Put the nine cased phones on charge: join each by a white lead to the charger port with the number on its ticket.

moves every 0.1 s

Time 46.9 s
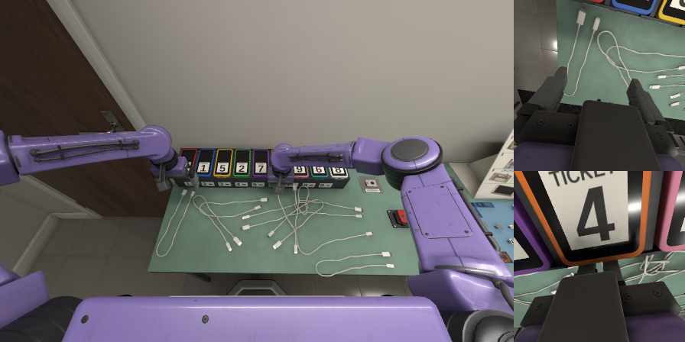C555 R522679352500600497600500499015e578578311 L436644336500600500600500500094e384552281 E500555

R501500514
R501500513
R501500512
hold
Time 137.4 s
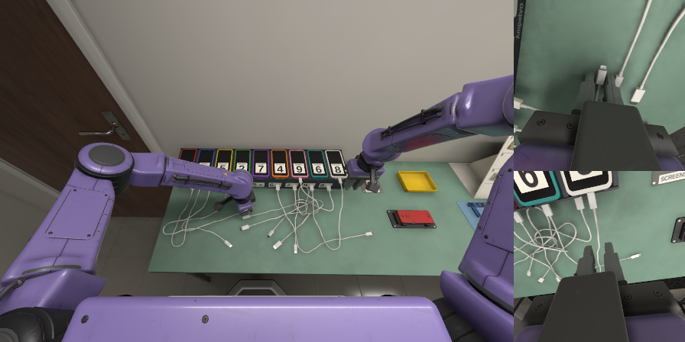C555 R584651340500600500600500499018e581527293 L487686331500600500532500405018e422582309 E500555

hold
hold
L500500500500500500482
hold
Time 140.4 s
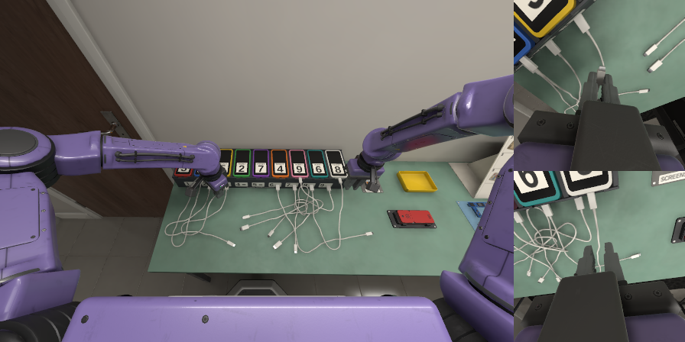C555 R584651340500600500600500499018e581527293 L463660337500600499573500431011e402563300 E500555

L455500513499475501500
L456500513499475500500e479500485
L456500513499476500500e479500484
L455500513500476500500e480501484
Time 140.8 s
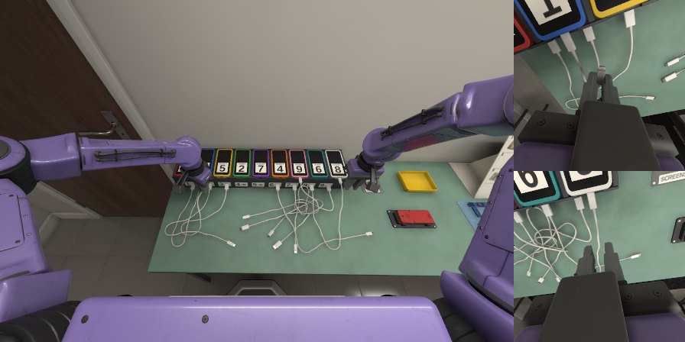C555 R584651340500600500600500499018e581527293 L449660342500600498589499454011e395563295 E500555

L455500512500475501500e482501485
L455501512500475501500e484501486
L456502513499475501500e486504488
L457508513499476501500
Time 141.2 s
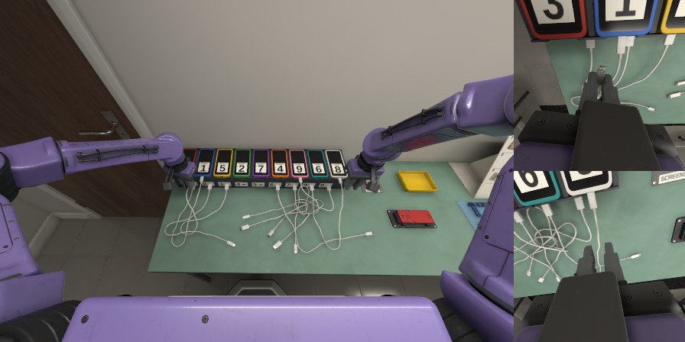C555 R584651340500600500600500499018e581527293 L434660346500600498598500479011e389563290 E500555

L460514513499478500500
L469516515500483500500
L480514516500489500500
L490509513
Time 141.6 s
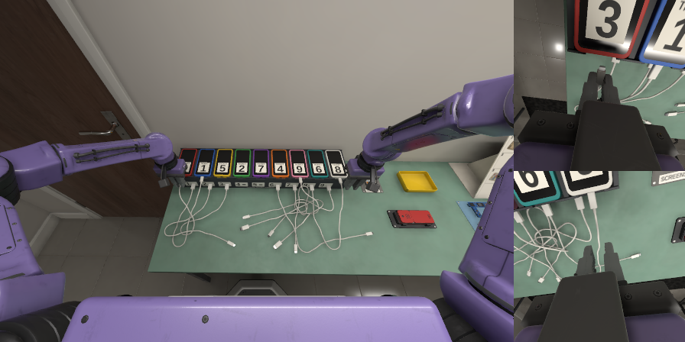C555 R584651340500600500600500499018e581527293 L425665350500600497600500498011e388566290 E500555

hold
L499501503501499500500
L500500501
hold
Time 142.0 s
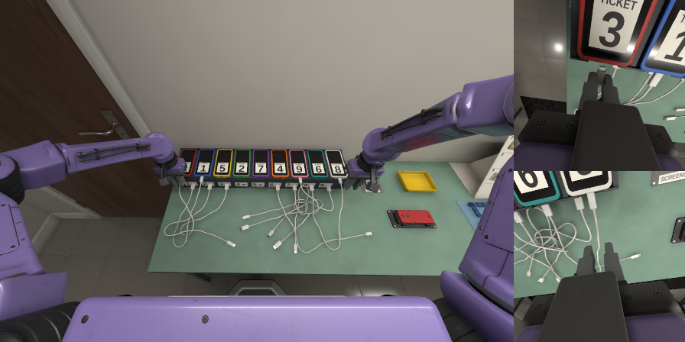C555 R584651340500600500600500499018e581527293 L424666351500600498600500499011e389566290 E500555

hold
L500500501
L500500503499500501500
L500500505
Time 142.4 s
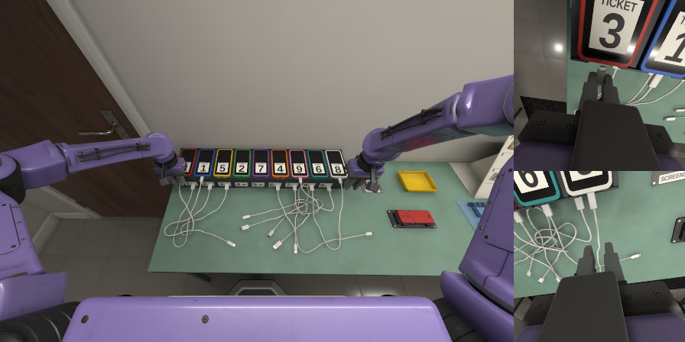C555 R584651340500600500600500499018e581527293 L424666352500600497600500499011e389566291 E500555

L500500507
L501500508
L501500510
L500500511
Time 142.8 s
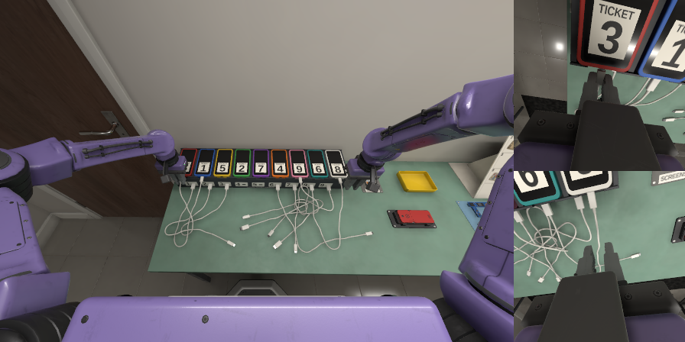C555 R584651340500600500600500499018e581527293 L424666354499600496600501499011e391567293 E500555

L500500512
L500500512
hold
hold
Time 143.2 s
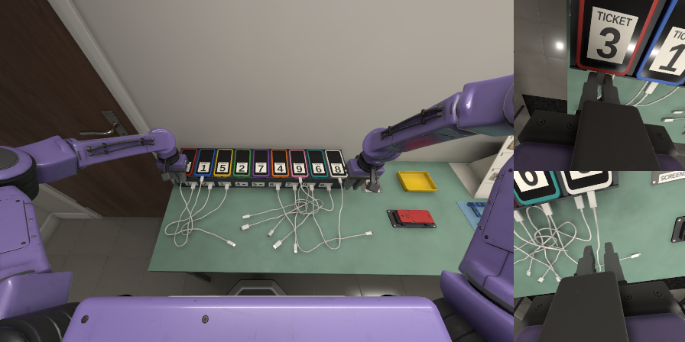C555 R584651341500600500600500499018e581527294 L424666356499600495600501499011e393568295 E500555

hold
L500500504
L500500501
L500500499
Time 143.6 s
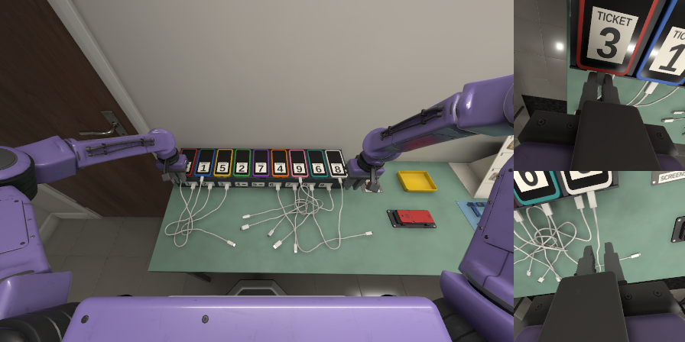C555 R584651340500600500600500499018e581527293 L424666355499600496600501499011e392567294 E500555

L500500497
hold
hold
hold
hold
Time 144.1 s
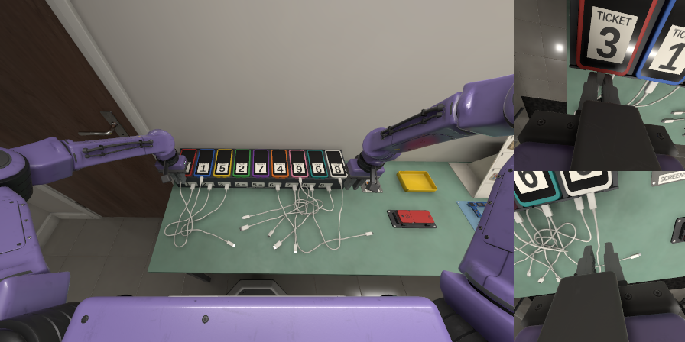C555 R584651340500600500600500499018e581527293 L424666354499600497600501499011e391567292 E500555

L500500498500500500510
L500500498500500500507
hold
hold
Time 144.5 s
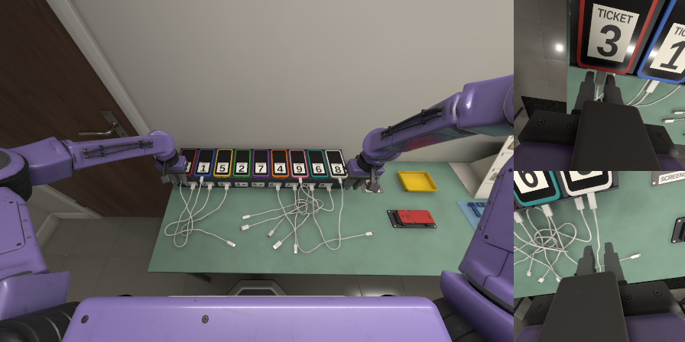C555 R584651340500600500600500499018e581527293 L424666354499600497600501499018e391567293 E500555

L500495500
L500488501e495498495
L502480495500500500508e493493493
L506474485e488489487
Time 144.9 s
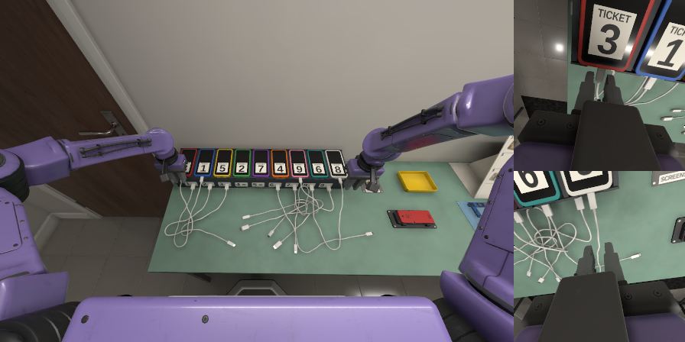C555 R584651340500600500600500499018e581527293 L424663354500600497600500499020e390566291 E500555

L512471472501500500518
L517472461
L520474455501500499510
L520477454501500499500
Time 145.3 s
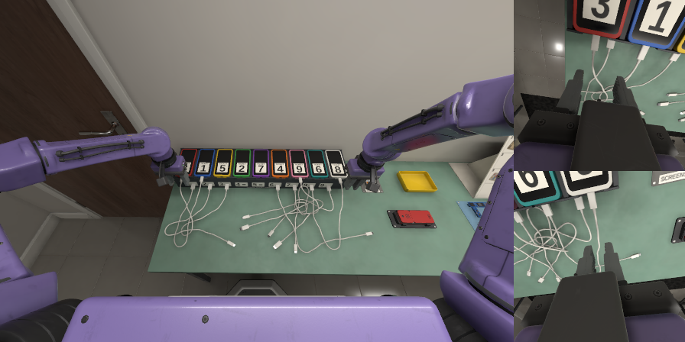C555 R584651340500600500600500499018e581527293 L429654344500600499600500499048e385560285 E500555

L518481459501500499504
L514485468
L510490478e493497489
Le496499494
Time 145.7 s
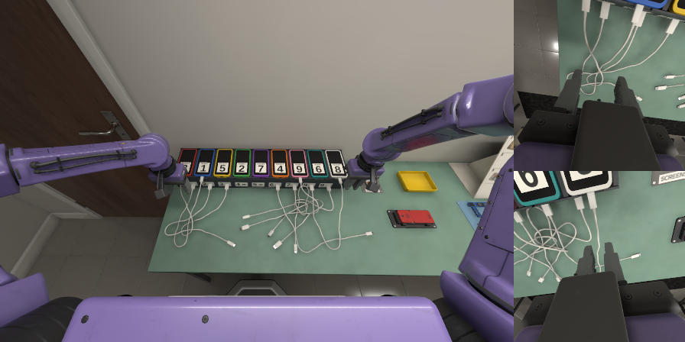C555 R584651340500600500600500499018e581527293 L434649333500600500600500499052e381557279 E500555

hold
hold
hold
hold
L503500499
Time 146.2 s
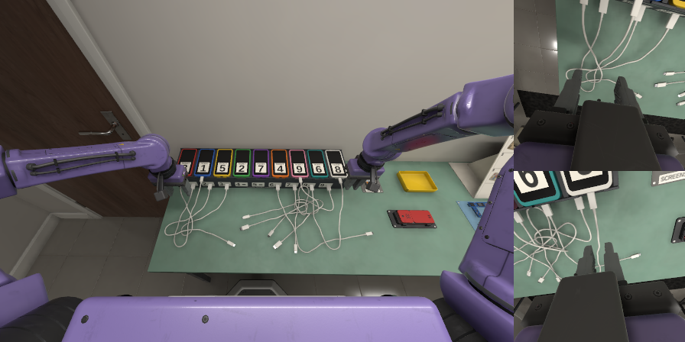C555 R584651340500600500600500499018e581527293 L434648331500600500600500499052e380557278 E500555

L509500498499500497500
L520500497499500492500
L532498496498499486500
L546496494497497481500
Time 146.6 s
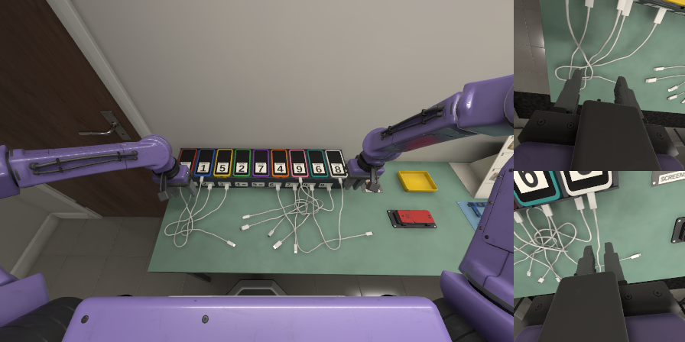C555 R584651340500600500600500499018e581526293 L441648331509600498600491500052e381557279 E500555

L558492494496496476500e504502507
L569487494496494471500e506501509
L578480496496492467500e507501510
L584472499496489464500e508503511
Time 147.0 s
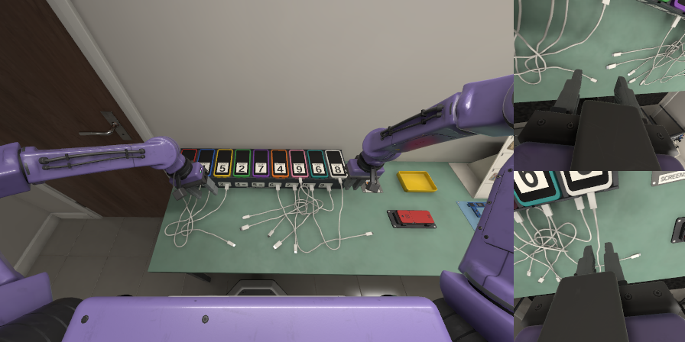C555 R584651340500600500600500499018e581527293 L463644329539592496592461507052e383558281 E500555

L587464504496486461500e509504512
L587456511497482459500e510506513
L583450519497477459500e509509513
L575447527496472460500e509510513
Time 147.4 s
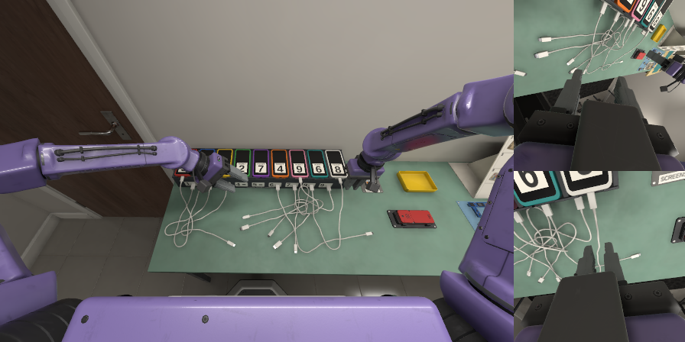C555 R584651340500600500600500499018e581527293 L490631332574567504564428525052e386559286 E500555

L563448535495468463500e511511514
L550454542493463467500e513511515
L535464548491459473500e513513515
L520479549487456480500e513515515
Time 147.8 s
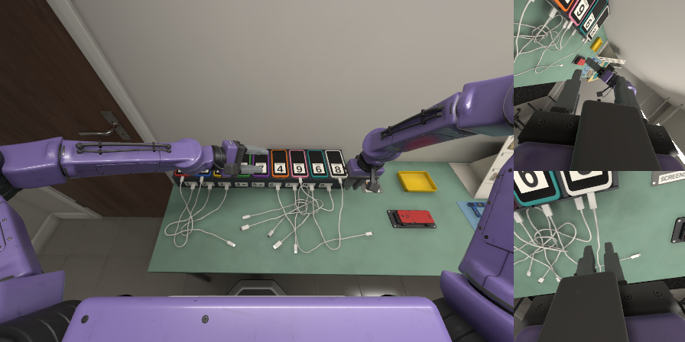C555 R584651340500600500600500499018e581527293 L507617346586540532521415549052e390561291 E500555

L507494545484455487500e513516514
L496510537480456493500e514516514
L487527524476457500500e516516514
L480540509472460506500e515515513
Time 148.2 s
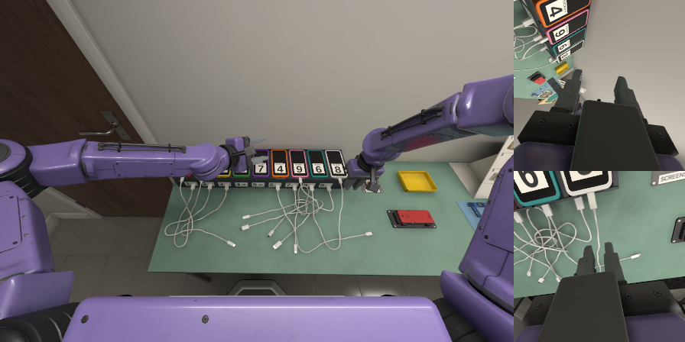C555 R584651340500600500600500499018e581527293 L506619357566544560486428568052e395566296 E500555

L476549492469464512500e515516512
L474553476466469516500e514515511
L474554460464475519500e514514510
L476550448463480520500e515513511
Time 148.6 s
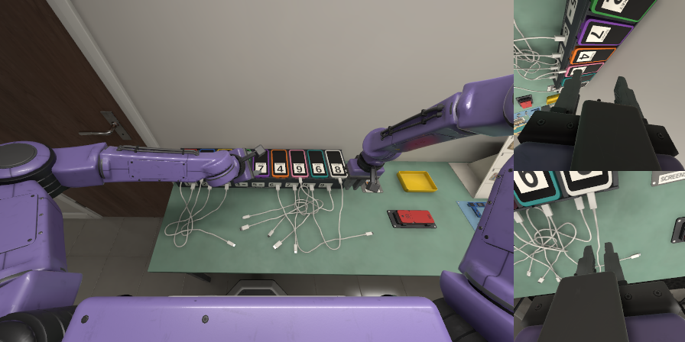C555 R584651340500600500600500499018e581527293 L498636350537574556470452582052e399571299 E500555

L478543439464485520500e514511509
L480533434465489519500e514510508
L482525433467492518500e513510507
L484516437470495516500e512508506
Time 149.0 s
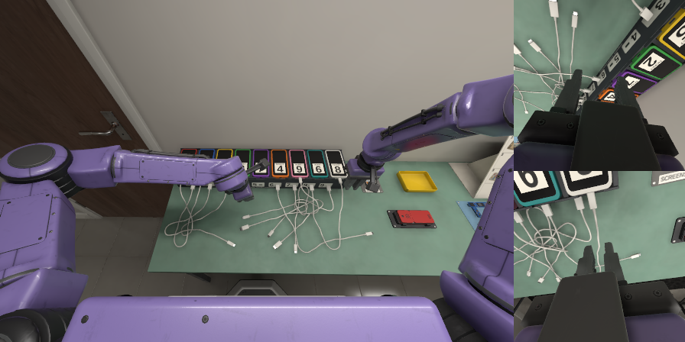C555 R584651340500600500600500499018e581527293 L492646331514595528466478592052e403574302 E500555

L487510443473497514500e510509505
L489505452477499511500e509506504
L492502463482500509500e506506503
L494500475488500506500
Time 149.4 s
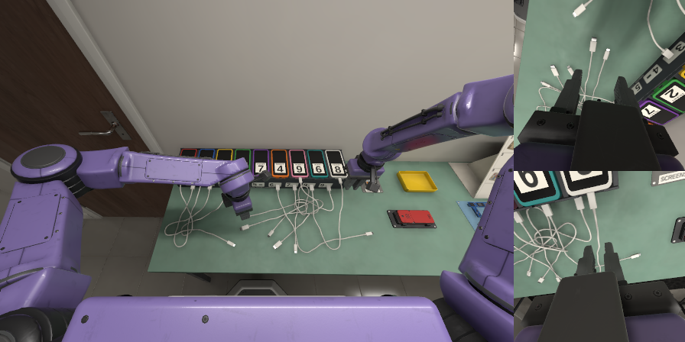C555 R584651340500600500600500499018e581527293 L489648316502600504466497594052e406577303 E500555

L497500485
hold
hold
hold
L500500500499500500500
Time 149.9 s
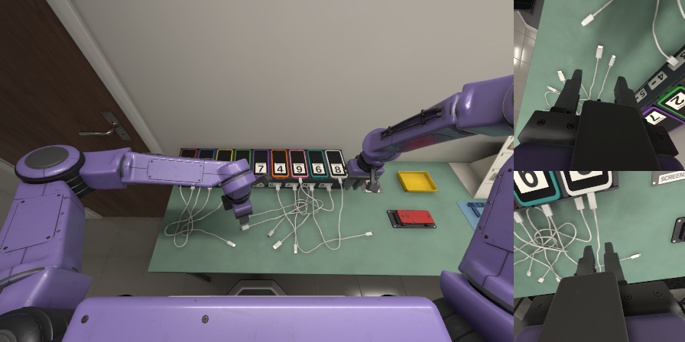C555 R584651340500600500600500499018e581527293 L488649313500600501466500594052e406577303 E500555

hold
L500502500
L500508500
L501518500
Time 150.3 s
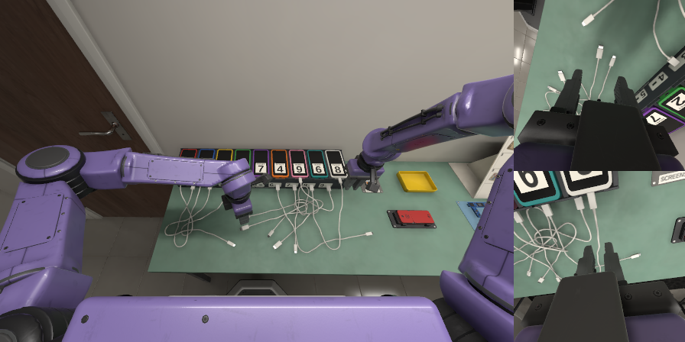C555 R584651340500600500600500499018e581527293 L488649313500600500466500594052e407578303 E500555

L502531501
L503541501
L503547502
L503546501
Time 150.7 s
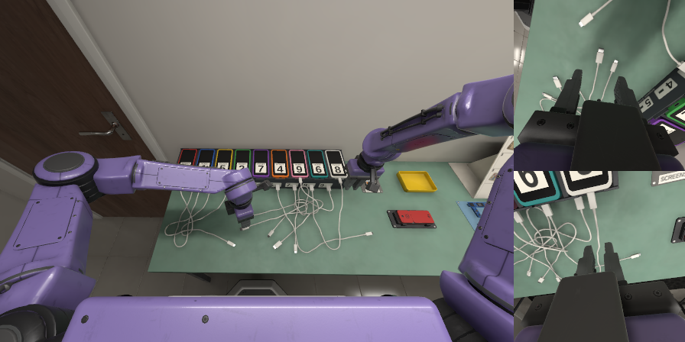C555 R584651340500600500600500499018e581527293 L489660314500600499466501594052e409583304 E500555

L503539500
L502528500
L501516500
hold
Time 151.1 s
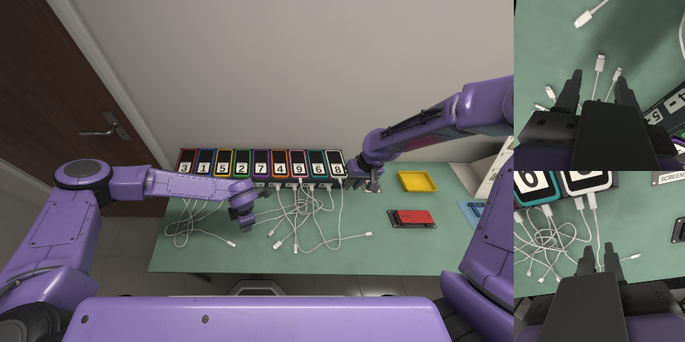C555 R584651340500600500600500499018e581527293 L490671314500600499466501594052e411589304 E500555

hold
hold
hold
L501509500500500500474
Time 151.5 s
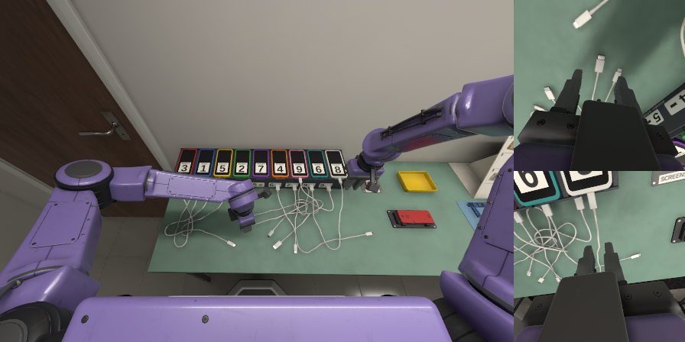C555 R584651340500600500600500499018e581527293 L490672314500600500466500594052e411589304 E500555

L503518501
L504528501
L504532502
L503531501
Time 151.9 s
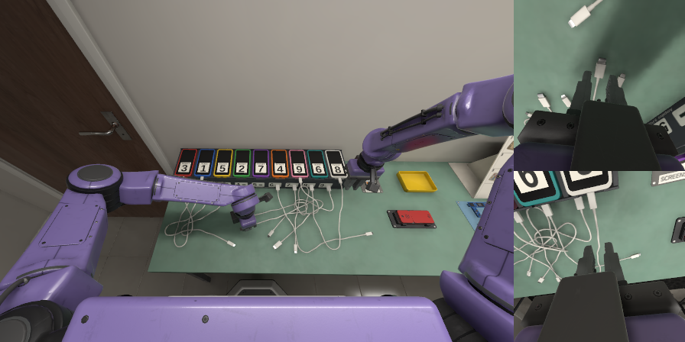C555 R584651340500600500600500499018e581527293 L491680314500600499466501594026e414593303 E500555

L501526501501500500500e507517497
L501517500
hold
hold
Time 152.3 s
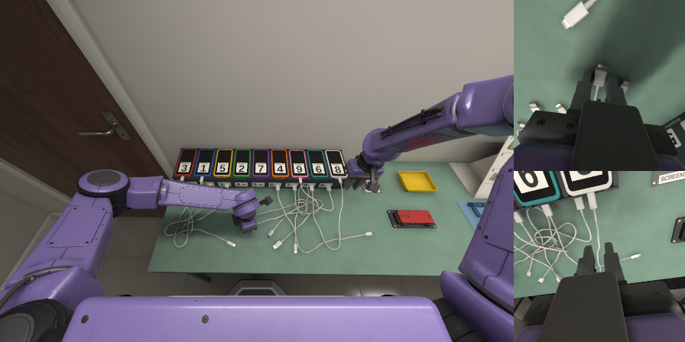C555 R584651340500600500600500499018e581527293 L492685314500600500466500594026e415597303 E500555

hold
hold
L499500500500500500475
hold
hold
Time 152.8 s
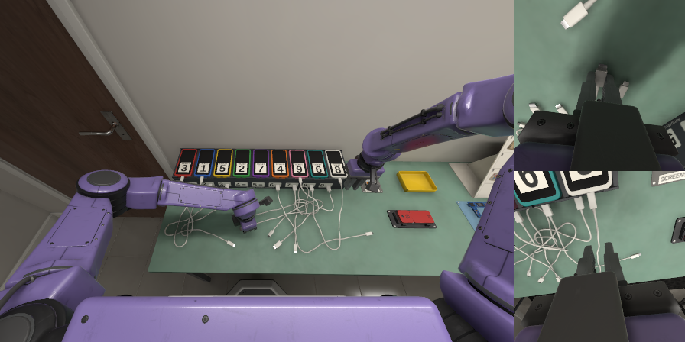C555 R584651340500600500600500499018e581527293 L491686315500600500466500594015e415597303 E500555

hold
L500496500
L500491500
L500483500
L500475500
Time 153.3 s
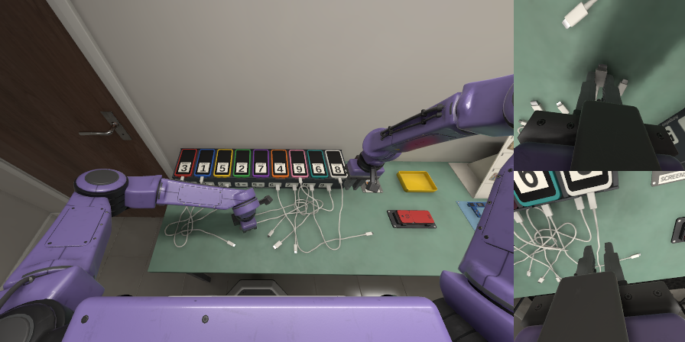C555 R584651340500600500600500499018e581527293 L491683315500600500466500594015e415596303 E500555

L501473499
L501475500
L500482499
L500489500
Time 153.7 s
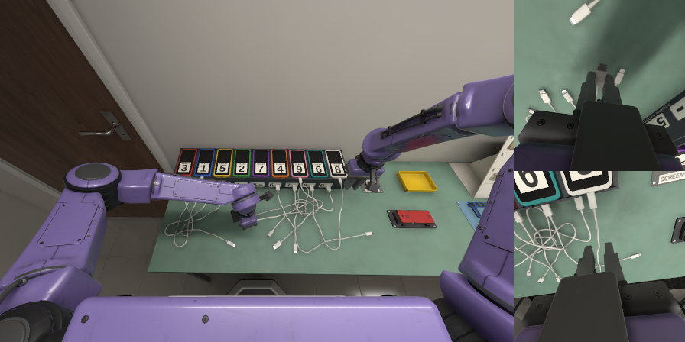C555 R584651340500600500600500499018e581527293 L492675315500600501466500594015e413591304 E500555

hold
hold
hold
hold
L501497504500507500500
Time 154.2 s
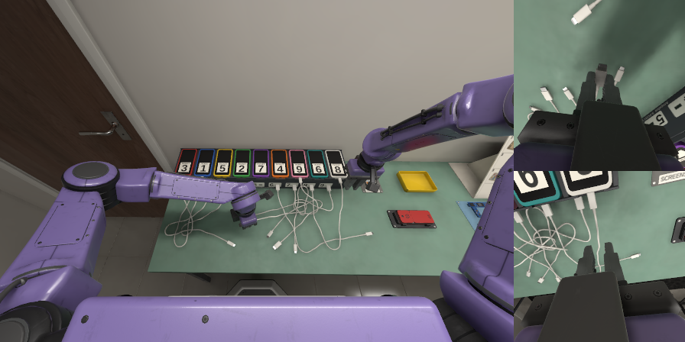C555 R584651340500600500600500499018e581527293 L492674314500600500466500594015e413591304 E500555

L503493508500514500500
L505491514500523500500
L507491517500529500500
L508493519500533500500
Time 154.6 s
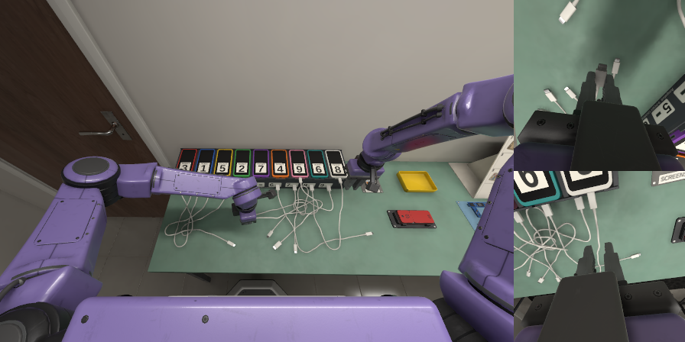C555 R584651340500600500600500499018e581527293 L493672318500600500486500599015e415587305 E500555

L509495519499534500500
L509497520500535500500e512494505
L508499519500535500500e514495505
L508499520500535500500
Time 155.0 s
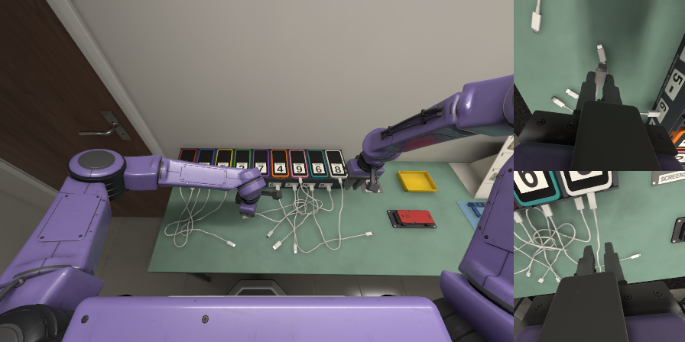C555 R584651340500600500600500499018e581527293 L495671324500600500524500597015e419585307 E500555

L508499520500535500500
L508499520500534499500
L508500520500534499500
L508500520500535500500
